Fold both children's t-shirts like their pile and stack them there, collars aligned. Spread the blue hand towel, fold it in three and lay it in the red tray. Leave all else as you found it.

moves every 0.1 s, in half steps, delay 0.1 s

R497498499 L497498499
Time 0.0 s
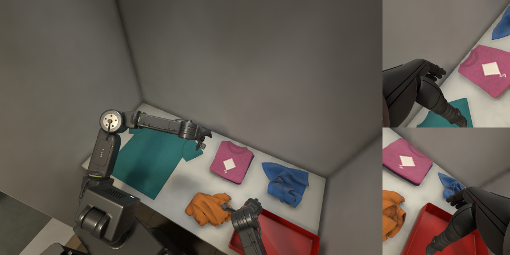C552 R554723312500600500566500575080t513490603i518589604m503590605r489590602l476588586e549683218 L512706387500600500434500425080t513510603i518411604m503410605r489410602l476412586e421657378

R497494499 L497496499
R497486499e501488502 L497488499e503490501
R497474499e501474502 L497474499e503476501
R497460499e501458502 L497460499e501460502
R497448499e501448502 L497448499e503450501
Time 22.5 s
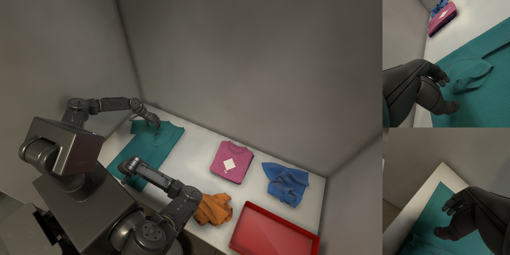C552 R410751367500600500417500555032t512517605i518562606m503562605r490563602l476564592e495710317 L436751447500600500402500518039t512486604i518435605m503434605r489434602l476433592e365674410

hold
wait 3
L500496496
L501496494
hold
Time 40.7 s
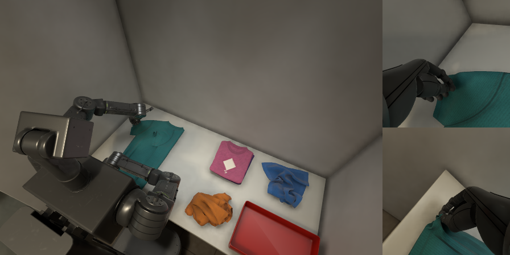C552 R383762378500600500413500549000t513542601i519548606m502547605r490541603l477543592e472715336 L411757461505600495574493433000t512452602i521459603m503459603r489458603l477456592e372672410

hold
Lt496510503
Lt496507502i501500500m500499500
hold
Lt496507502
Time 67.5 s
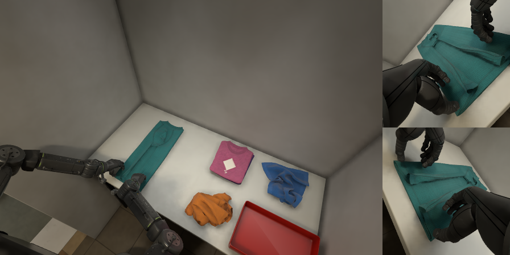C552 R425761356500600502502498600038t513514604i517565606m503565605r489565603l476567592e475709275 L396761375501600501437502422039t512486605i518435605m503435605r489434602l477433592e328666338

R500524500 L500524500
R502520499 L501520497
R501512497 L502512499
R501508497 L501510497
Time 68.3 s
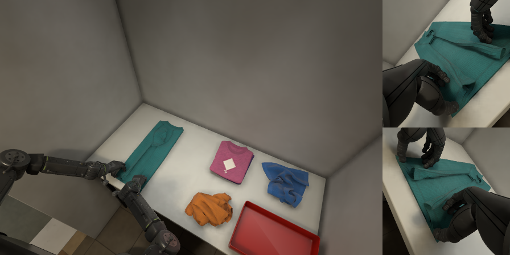C552 R425766357500600502502498600039t512514604i517565606m503565605r489565603l476567592e473710275 L396766376502600502437503422039t511487604i518435605m504435605r489434602l477433592e330671337

Rt500499501
Lt503501501
R502506499t500500501i500499500m500499500r500499500l501499500 L500506500t502497500i500502500m500501500r500505500l500504500
R501508502 L503506501t502492500i500504500m500502500r500506500l500506500
R502508503t500501500r500496500l500496500 L504506502t502487498i500507499m500504499
R501508506t501509499i500496500m500498500r500494500l500494500 L505506504t502482496i500509498m500505499r500503500l500503500
R501508506t502516497i500492499m500497499 L503504505t502484496i500509498m500506499r500503500l500503500
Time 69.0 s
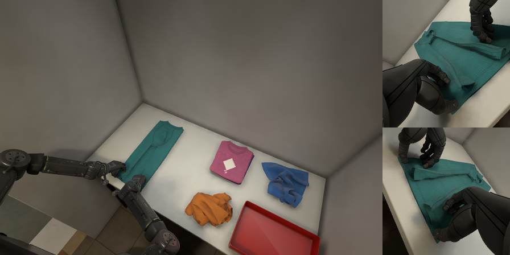C552 R425766357500600502502498600038t512513605i517564605m503564605r489564603l477566592e472709275 L396766376502600502437502422031t512481604i518438605m504436605r489439602l477438592e331671337

R501506506t502521495i500491498m500496499 L503504505t501489498i500507499m500505500r500504500l500503500
R502506503t502517496i500491498m500495499r500497500l500497500 L502502503i499506500m500504500r500504500l500504500
R502504503t501510498i500493499m500495500r500496500l500496500 L504502502t500495499i499506499m500504500r500504500l500504500
R502504503t501505499i500494499m500496500r500496500l500496500 L503502501t500495499i500506499m500504500r500504500l500504500
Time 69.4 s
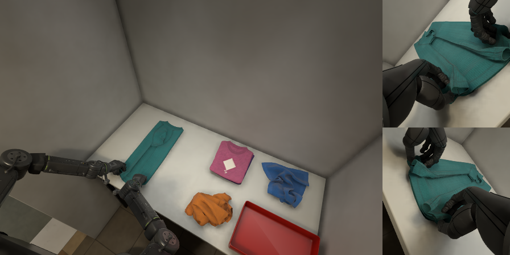C552 R425766359500600502502498600013t514532601i517556604m503559604r489559603l477560592e472709276 L397766377502600502437503422010t514467601i518446604m504443604r489444602l477442592e331671337

R502502503t500504499i500495499m500497500r500496500l500496500 L504502502t500495499m500504500r500504500l500504500
R502502503t500505499i500494499m500496500r500496500l500496500 Lt500494498i500505499m500504500r500503500
R502502503 L504502502t500493498i500506499m500504500r500503500l500503500
R502502503t500505499i500495499m500497500r500497500l500497500 L504502502r500503500l501503500
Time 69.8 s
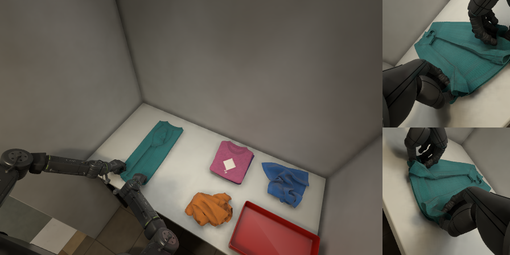C552 R425766360500600503502497600005t514535601i517552604m503554604r489554603l477555592e471709277 L398766378502600502437503422005t514466601i518449604m504447604r489448602l476447592e332671338

R502502503t500506498i500494499m500497500r500497499l500497500 L504502502t500492497m500503499
R500504504t500507498 L504502502t500491497i499506498m500504499r500502500l500502500
R500504504m500497500r500497500l500498500 L505502504r500502500
Rt500508497i500494498l500498500 Li500507498l500501500
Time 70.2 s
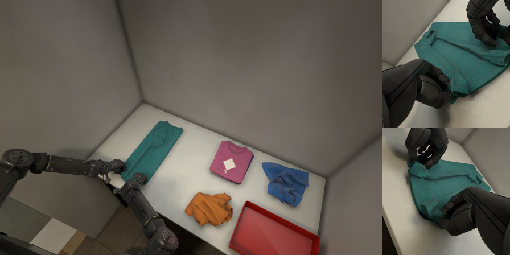C552 R425766361500600503502497600003t514535602i518550604m503552604r489550602l477551592e471709277 L398766378502600502437503422003t514466602i518450604m504449604r489451602l477450592e333671338

Rt500509497m501497499r500497500l500498500 Lt500491496r500502500l500501500
Ri499493498 Ll500501500
Rm500497499 Ll500501500
R500504500t500510496l500499500 Lt500490497
Lm500503500
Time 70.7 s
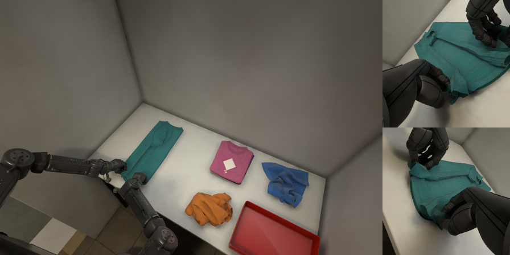C552 R425766361500600503502497600003t514535602i517549604m503551604r489548602l477549592e471709278 L399766379502600502437503422003t514466602i518451604m503450604r489453602l477451592e334671338

Ri500493498m500496499 Lt500490496m500503499l500501500
R502504499r500499500 L500504500t500489496i499508498m500504499r500502500
Rl500499500 Ll500502500
Rt501511496i500492497r500498500 Li499509497
Lm500504499
Lt500488495
Li500509497
Rm501496499 Lr500501500
hold
hold
Rl500499500 Ll500501500
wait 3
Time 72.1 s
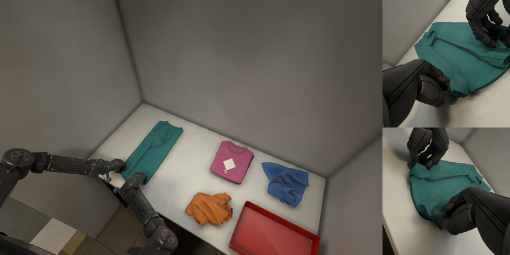C552 R425766361500600503502497600002t514535602i518549605m504550605r489546603l477546592e470709278 L399766379502600502437503422002t514466603i517451605m503451605r489455603l476455592e334671338

hold
Lm500504499
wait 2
Lt500487495r500501500
R502498499 L500496500i500509497m501504498e505492504
R506484501 L501484502e501480506
R509464506500502500500 L501464506i499510497e499468510
R514442510503502501500 L505442511502500499500r501501499e492454510
R517430515t500511495 L507430515503500498500m500505498e496446512
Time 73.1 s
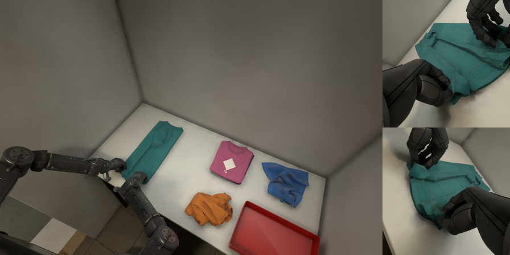C552 R426764362500600502502498600002t514535602i518550605m504550605r489546603l477546592e472708278 L399764380502600502437503422001t515465603i518451605m504451605r489456603l476455592e334668339

R522428520504502500500 L510428520r500501500l500501500e496450509
R521434527504502500500 L513434525503500498500
R524440535506502501500 L516440533505500497500t500486494i500510496
R527446540506502501500t500511496e513472528 L519446538
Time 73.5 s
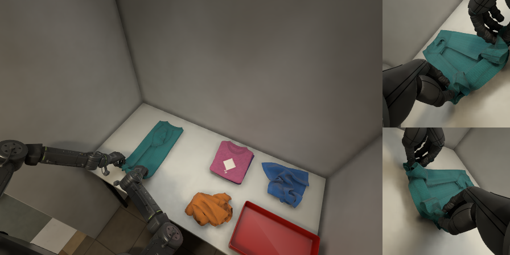C552 R429752366500600505503495600002t514535602i518550605m504550605r489546603l477546592e475705280 L400752383503600504437505422001t514466603i517451606m503452605r489456602l476455592e332660340

R529448546507502500500e511470529 L523448545507502496500
R532452551509502499500e507470531 L529452550506500494500
R535456556509502499500i499491497m500496498r500499500 L532456555507500493500
R534462554509502499500m500495498 L532462555508500495500e535496507
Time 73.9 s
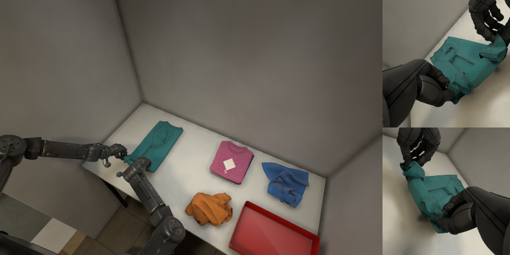C552 R433744374500600508504492600002t514535603i518550605m504550605r489546603l477546592e477701285 L404743391506600507437509423001t514466603i517451605m503452605r489457603l476456592e335654342

R530472547509502499500t500511495 L527472547507500496500e531502504
R520482532i500490497 L518482533505500497500
L511490517
R505496504
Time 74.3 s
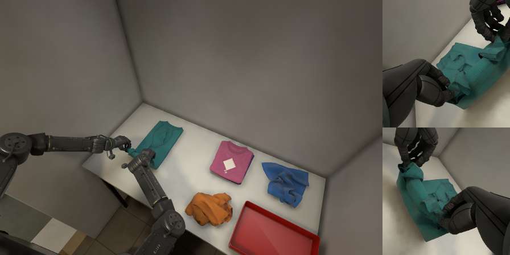C552 R438738383500599513506487599002t514535603i517550605m504550605r489545603l477546592e477696289 L409738400509599510437513423001t514466603i517451605m503452605r489457602l476456592e340653343

Rt500512495r500499499l500499500
hold
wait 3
L499500494
hold
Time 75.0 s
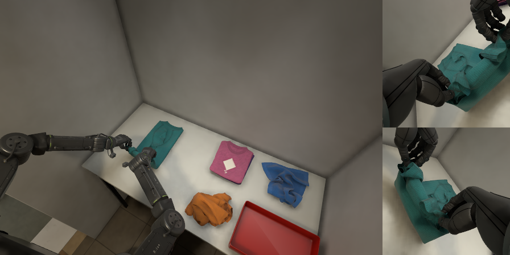C552 R439738384500599513506487599002t514535603i518550605m504549605r489544602l477545591e477696289 L409738401509599511437514423001t514466603i517451605m503452605r489457602l476456592e341654343

hold
hold
hold
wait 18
B505499500
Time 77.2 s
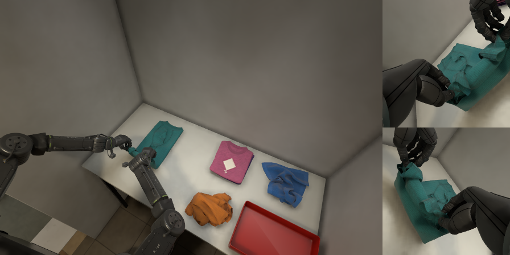C552 R439738384500599513506487599002t514535603i518550605m504549605r489544602l477545591e477696289 L409738401509599511437514423001t514466603i517451605m503452605r489457602l476456592e341654343

B512497500
B522495501
B531494501
B538492501
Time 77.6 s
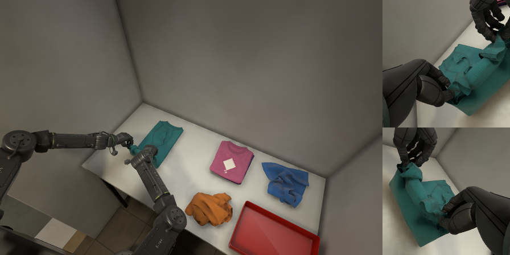C552 R442738389501599514505486599002t514535603i518550605m504549605r489544602l477545591e479696293 L412738406509599511437514423001t514466603i517451605m503452605r489457602l476456592e343654347

B544491501
B548490502
B550490502
B550489502
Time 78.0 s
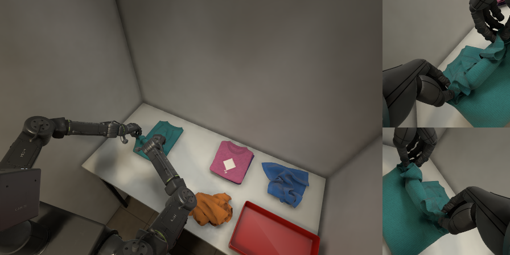C552 R451738407500599513505487599002t514535603i518550605m504549605r489544602l477545591e488696310 L421738424509599511438514423001t514466603i517451605m503452605r489457602l476456592e352654363

B549490501
B545491501
B540492501
B533493501
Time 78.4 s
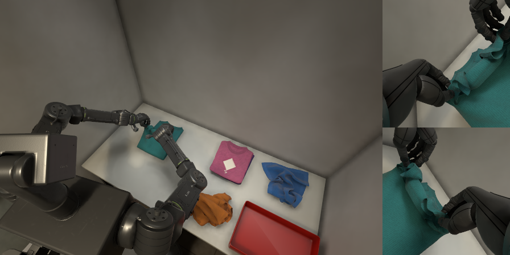C552 R460738425500599513505487599002t514535603i518550605m504549605r489544602l477545591e498696329 L430738442509599511438514423001t514466603i517451605m503452605r489457602l476456592e361654381

B525494501
B515496501
B506499500
hold
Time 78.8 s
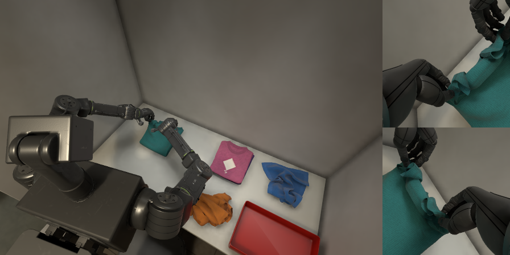C552 R465738434500599513504487599002t514535603i518550605m504549605r489544602l477545591e504696339 L435738450509599511438514423001t514466603i517451605m503452605r489457602l476456592e366654391

hold
hold
hold
hold
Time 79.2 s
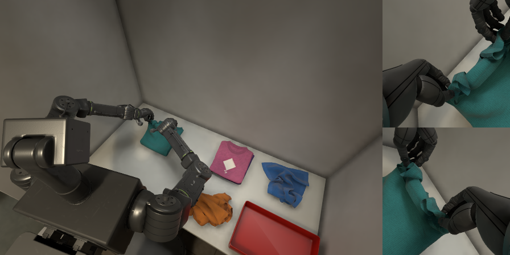C552 R464738433500599514504486599002t514535603i518550605m504549605r489544602l477545591e504696339 L434738450509599511438514423001t514466603i517451605m503452605r489457602l476456592e366654391

hold
hold
hold
hold
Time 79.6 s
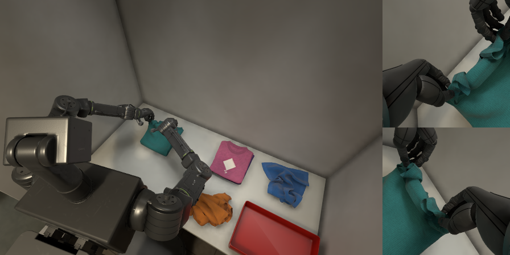C552 R464738433500599513504487599002t514535603i518550605m504549605r489544602l477545591e504696339 L434738450509599511438514423001t514466603i517451605m503452605r489457602l476456592e367654391

hold
hold
hold
hold
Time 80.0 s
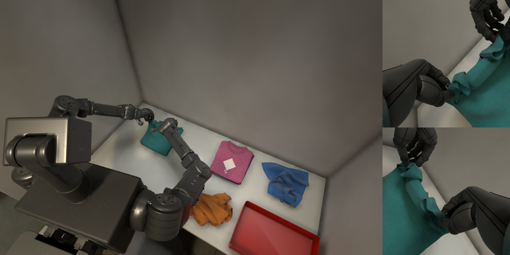C552 R464738433500599513504487599002t514535603i518550605m504549605r489544602l477545591e503696339 L434738450509599511438514423001t514466603i517451605m503452605r489457602l476456592e367654391

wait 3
R501500497 L501500497
R501510497e497510502 L501510497e506512501
R501526497e497526502 L501526497e506528501
R501544497e497542502 L500544496e506546501
R501558497e496552500 L501558497e507558500
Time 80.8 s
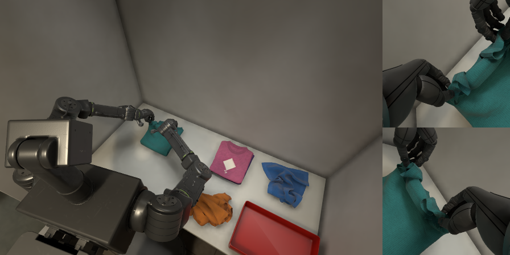C552 R464741433500599513504487599002t514535603i518550605m504549605r489544602l477545591e503698339 L434741450509599511438514423001t514466603i517451605m503452605r489457602l476456592e367656391

R501560497e496554500 L501558497e507560500
R501556497e497552502 L501554497e506558501
R501546497e499550503 L500546496e503550501
R501532497e502542503 L500532496e503538501
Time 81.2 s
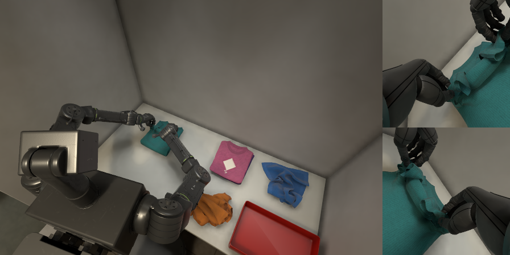C552 R464751433500599513504487599002t514535603i518550605m504549605r489544602l477545591e503707339 L434751450509599511438514423001t514466603i517451605m503452605r489457602l476456592e367666391

hold
hold
hold
hold
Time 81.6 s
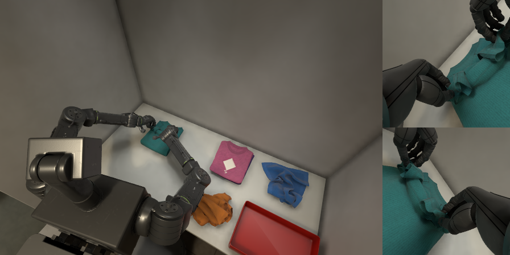C552 R464754433500599514504486599002t514535603i518550605m504549605r489544602l477545591e504712339 L434754450509599511438514423001t514466603i517451605m503452605r489457602l476456592e366670391

hold
L501500497
R502500499 L502500499
R507502503 L507502503502500499500
R513504509503502501500 L511506507
R517508515504504500500 L517510513503502498500
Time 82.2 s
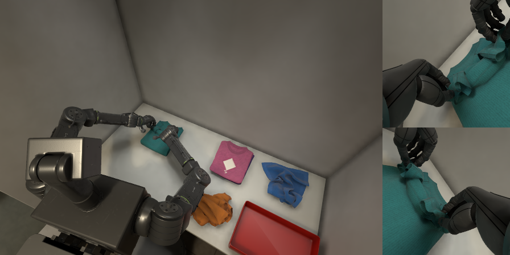C552 R465755434500599513504487599002t514535603i518550605m504549605r489544602l477545591e503712339 L435754450509599511438514423001t514466603i517451605m503452605r489457602l476456592e367670391

R522512520506504499500 L521514518505502497500
R522516520506504499500 L520516521
R522518520506504499500 L520518521505500497500
R519520519507504500500 L516520518505500497500
